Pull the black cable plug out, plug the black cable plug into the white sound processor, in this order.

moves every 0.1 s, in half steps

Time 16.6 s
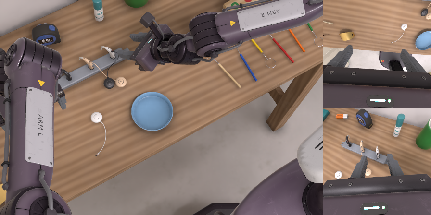C568 R485804412438568538552500585046e597725400 L440776352500600500586500551110e460690280

done
